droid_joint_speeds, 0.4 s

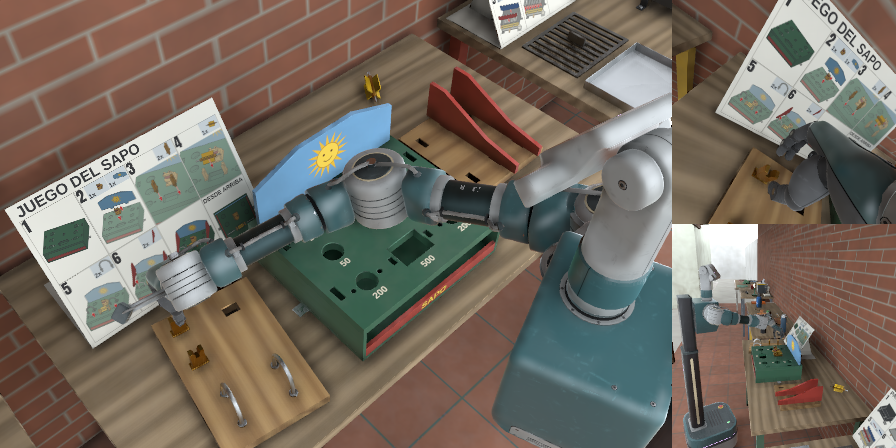R joints 76 2 -91 58 42 -81 92, 681 57 91, 0 0 -100, 88 -48 0, 38, tips 15 20 125, 24 72 126, 6 74 125, -10 40 66, -22 39 59. Torso joints 684. Base. Camera 90 528 1152, 31 -56 -77, -88 -47 -1

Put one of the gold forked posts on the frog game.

[-0.12, -0.08, -0.13, -0.20, -0.04, 0.20, 0.06, 0.78, 0.000, 0.011, 0.000, 0.000, -0.020, -0.001, 0.000, -0.015, 0.000, 0.000, 0.000, 0.000, 0.000, 0.000, 0.000, 0.001, 0.000, 0.000, 0.000]
